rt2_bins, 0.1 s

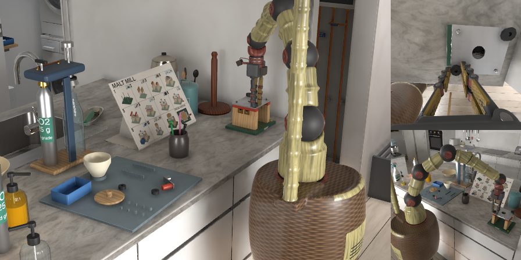R 496 -450 145, 0 0 -100, 13 -99 0, 26. Base. Camera -794 1714 990, 56 -75 -36, -80 -60 0

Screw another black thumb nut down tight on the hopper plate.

0 128 128 128 128 128 86 219 128 128 128
